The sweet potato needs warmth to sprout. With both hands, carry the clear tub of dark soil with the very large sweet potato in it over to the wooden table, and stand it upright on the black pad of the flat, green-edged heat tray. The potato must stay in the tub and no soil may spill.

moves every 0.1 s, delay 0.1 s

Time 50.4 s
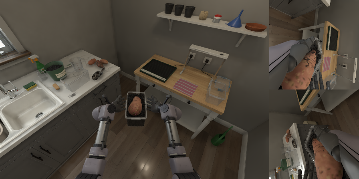C546 R512653375407495537520577561031t556604574i530643597m505655599r480644598l456621587e544634259 L490653375592497539523423440030t555396575i530357597m505347602r480356599l456379587e456634259 E500546

Rl502496504 Ll503511510 B511506495
Rr503481516l502496504 Lr503519516l504511511 B515508494
Rl502496505 Ll503511510 B520510492
Rr503482516l502496505 Lm500516515l503511510 B524511490
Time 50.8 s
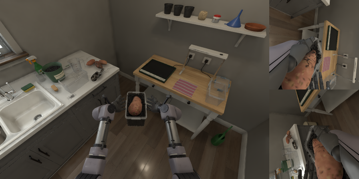C546 R512654374407495538520577561031t556604574i530643597m505656599r480644598l456620586e544634259 L490653375592497539523423440029t555396575i530357597m505347602r480356599l456379587e456634259 E500546

Rm500470524l502496505 Lr503518515l504512510 B529514488
Rl502497503 Ll503510509 B532516486
Rl502498503 Ll503509508 B537517485
Rm500470524l502498503 Lm500517516r502518515l503508507 B540519483
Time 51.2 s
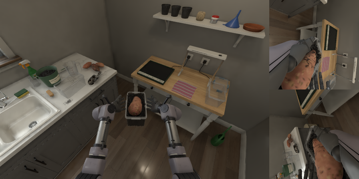C546 R511653374407494537520577561031t556604574i530643597m505656598r480645597l456621586e543634261 L490654375592497539523423440030t555396575i530357597m505346601r480356598l456379586e455634261 E500546

Rm500471525l502497504 Ll503508508 B544521482
Rl502497504 Lm500518517l503508508 B547522480
Rl502497504 Ll503509509 B550523479
Rm500469526r503481517l502497504 Lm500519518l503509510 B553525478
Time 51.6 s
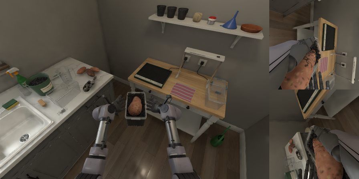C546 R511654374407494537520577561031t556604574i530643597m505657598r480645597l456622585e544634259 L490653375592497539523423440030t555396575i530357597m505345600r480355597l456378585e456634259 E500546

Rr503481517l502497503 Lr503519517l503509510 B555526477
Rr503481517l502497503 Lm500520518r503519517l503509510 B559528476
Rr503481517l502497504 Ll503509510 B561528475
Rl502497504 Ll503509509 B563529474
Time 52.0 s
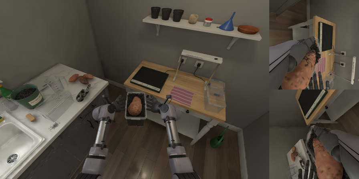C546 R511653374407494537520577561031t556604574i530643597m505657598r480645597l456622585e543634262 L490653375592496539522423440030t555396575i530357597m505345600r480355597l456377585e455634263 E500546

Rl502497504 Lm500521519l503508508 B564530473
Rr503480518l502497504 Lr503519518l503508508 B565530473
Rl502496504 Lm500522519r503519518l503509509 B567531472
Rr503480518l502496504 Lr503520518l503510510 B566531472
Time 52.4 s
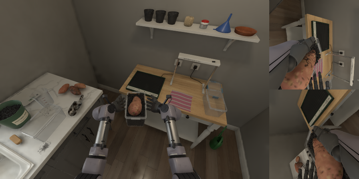C546 R511654374407494537520577561031t556604574i530643597m505657598r480645597l456623585e543634262 L490654375592497539523423440030t555396575i530357597m505345600r480354596l456378585e455634263 E500546

Rr503480518l502496504 Ll503510510 B567531472
Rr503480518l502497504 Lm500522519r503520518l503509509 B568531472
Rr503480518l502496505 Lm500522519r503519517l503509509 B567531472
Rr503479518l502496505 Lr503519517l503509509 B566531473
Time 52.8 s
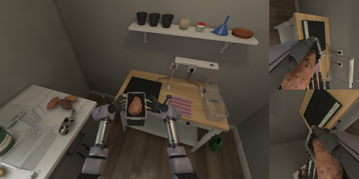C546 R511654374407494537520577561031t556604574i530643597m505657598r480645597l456622585e544634259 L490654375592497539523423440030t555396575i530357597m505346601r480355598l456378586e456634259 E500546

Rr503479518l502496504 Lr503519517l503509509 B567531472
Rr503479518l502497504 Lr503519517l503508509 B564530473
Rr503480518l502497504 Lm500523519r503519517l503508508 B562529474
Rr503480518l502497504 Ll503508509 B562529475
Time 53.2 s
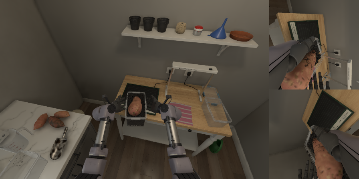C546 R511653375407494537520577561031t556604574i530643597m505656598r480645597l456622585e543634262 L490653375592496539523423440030t555396575i530357597m505346601r480355598l456378586e455634262 E500546

Rr503480518l502496504 Lr503519516l503508508 B560528476
Rr503479518l502496504 Lm500523519r503519516l503508508 B557526476
Rr503479518l502497504 Lr503519516l503508508 B555525477
Rr503479518l502496505 Lm500523520l503508508 B552525478
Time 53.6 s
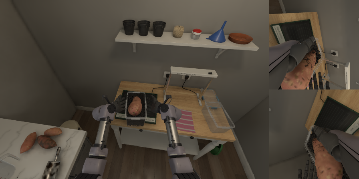C546 R511653375407494537520577561031t556604574i530643597m505657598r480645597l456622585e544634259 L490653375592497539523423440030t555396575i530357597m505346601r480356598l456378586e456634259 E500546

Rr503479518l502497504 Ll503508508 B548523480
Rr503479518l502496504 Lr503518515l503508508 B546522481
Rr503479518l502497504 Lr503518516l503508508 B543520482
Rr503479518l502497504 Ll503508508 B539518483
